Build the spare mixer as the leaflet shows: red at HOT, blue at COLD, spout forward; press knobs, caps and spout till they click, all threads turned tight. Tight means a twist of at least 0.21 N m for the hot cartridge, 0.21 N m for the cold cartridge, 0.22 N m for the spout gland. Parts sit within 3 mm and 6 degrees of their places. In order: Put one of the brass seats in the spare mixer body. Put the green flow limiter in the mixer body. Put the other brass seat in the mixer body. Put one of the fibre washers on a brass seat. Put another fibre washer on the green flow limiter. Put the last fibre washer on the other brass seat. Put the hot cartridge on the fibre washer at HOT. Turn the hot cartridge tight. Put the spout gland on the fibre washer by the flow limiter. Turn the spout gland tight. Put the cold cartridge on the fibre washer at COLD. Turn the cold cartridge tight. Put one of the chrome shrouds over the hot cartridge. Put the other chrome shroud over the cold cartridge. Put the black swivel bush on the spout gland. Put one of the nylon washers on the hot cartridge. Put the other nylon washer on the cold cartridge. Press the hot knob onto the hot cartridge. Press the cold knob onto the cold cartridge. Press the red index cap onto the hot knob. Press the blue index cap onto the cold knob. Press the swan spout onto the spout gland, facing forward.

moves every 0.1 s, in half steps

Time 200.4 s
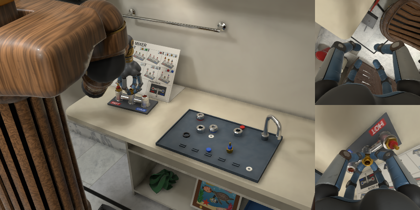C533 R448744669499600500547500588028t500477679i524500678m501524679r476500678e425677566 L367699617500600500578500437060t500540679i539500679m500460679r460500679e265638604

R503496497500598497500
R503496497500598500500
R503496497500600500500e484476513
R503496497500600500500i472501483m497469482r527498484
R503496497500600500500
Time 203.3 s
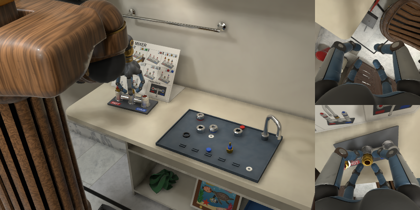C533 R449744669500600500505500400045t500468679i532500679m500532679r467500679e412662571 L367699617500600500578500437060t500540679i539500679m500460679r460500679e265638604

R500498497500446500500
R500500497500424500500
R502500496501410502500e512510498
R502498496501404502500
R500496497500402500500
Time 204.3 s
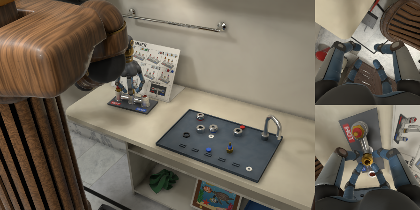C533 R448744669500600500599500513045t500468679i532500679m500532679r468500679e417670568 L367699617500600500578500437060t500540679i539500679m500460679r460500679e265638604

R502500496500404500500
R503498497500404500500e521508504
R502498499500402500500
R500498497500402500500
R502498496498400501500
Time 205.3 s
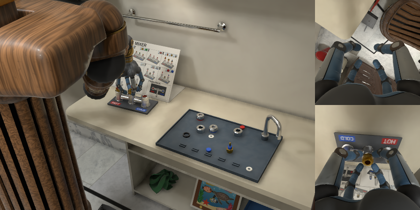C533 R448744669500600500455500589045t500468679i532500679m500532679r468500679e427679566 L367699617500600500578500437060t500540679i539500679m500460679r460500679e265638604

R502498499500398500500
R500498497500398500500
R502498496500398500500
R500498497501400502500e523504502
R502498496501400502500
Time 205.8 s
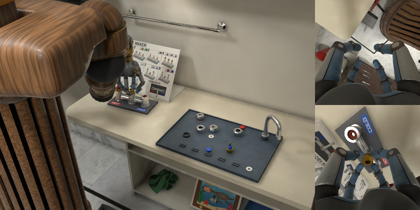C533 R449744669500600500401500513045t500468679i532500679m500532679r468500679e433682565 L367699617500600500578500437060t500540679i539500679m500460679r460500679e265638603

R500498497500398500500
R503498497500398500500
R500498497500398500500e519500505
R502500496500398500500
R500498497500410500500
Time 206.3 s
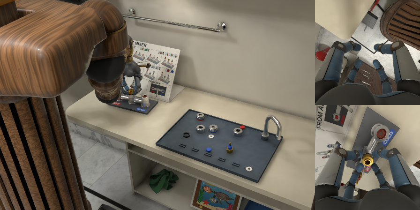C533 R448744669501600500434501425045t500468679i532500679m500532679r468500679e439684565 L367699617500600500578500437060t500540679i539500679m500460679r460500679e265638603

R503498497500432503500
R500496497500458503500
R500498497501482502500
hold
hold
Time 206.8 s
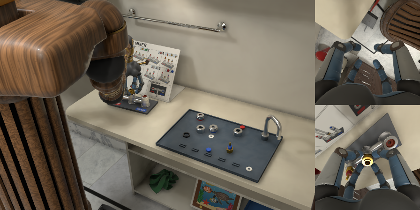C533 R448744669500600500465500406045t500468679i532500679m500532679r468500679e442685564 L367699617500600500578500437060t500540679i539500679m500460679r460500679e265638603

Rt500503500i497500500m500497500r504500500
Rt500505500i495500500m500495500r506500500
Rt500505500i495500500r506500500
Rt500505500i495500500m500495500r506500500
Rt500505500i495500500m500495500r506500500
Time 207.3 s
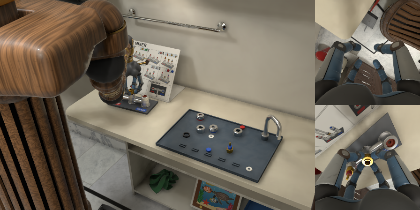C533 R448744669500600500465500406034t500474679i527500679m500527679r474500680e442685564 L367699617500600500578500437060t500540679i539500679m500460679r460500679e265638603

Rt500505500i494500500m500499500r501500499
Rt500504498i493500497m500493497r508500496
Rt500511493i483499490m500482490r519500489
Rt500514491i479499487m501478487r524500487
Rt500513493i480499489m501479489
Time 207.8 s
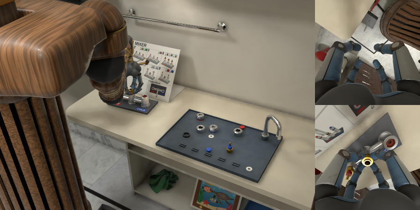C533 R448745669500600500465500407030t500476678i524500678m500525678r475500679e442685564 L367699617500600500578500437060t500540679i539500679m500460679r460500679e265638603

R502496496500504500500r522500489
R502496496500526500500m500480490r521500489
R503496497500554500500i481501489e484488508
R503496497500578500500t500515492i478502487m499478488r524499487
R500496497500594500500t500518490i474501484m499474485r528499484
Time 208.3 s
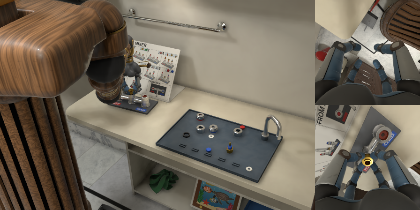C533 R448745669500600500426500432029t500476678i524500678m500525678r476501679e439684565 L367699617500600500578500437060t500540679i539500679m500460679r460500679e265638603

R500496497500600500500i472501484m499472484r529499483
R502496496500602500500i472501483
R502496496499602498500m498472483e475482510
R502496499499600498500
R500496497500600500500
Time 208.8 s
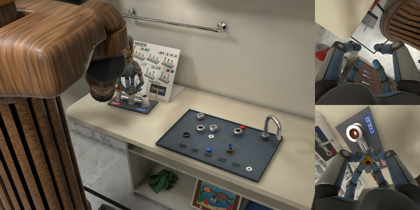C533 R449745669500600500402500522029t500476678i524500678m501525678r476501679e432682565 L367699617500600500578500437060t500540679i539500679m500460679r460500679e265638604

R500496497500602500500
R502496499500602500500e479478509
R502496499500600500500
R500496497499600498500t500518490i472502483m497472484r528498484
R502496499499600498500
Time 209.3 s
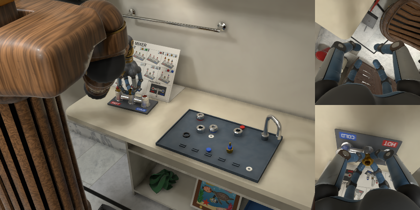C533 R448745669500600500463500593029t500476678i524500678m500525678r476501679e427679566 L367699617500600500578500437060t500540679i539500679m500460679r460500679e265638604

R502496499500602500500e480478511
R502496499502602499500
R502496499502600499500
R503496497500600500500
R503496497500602500500
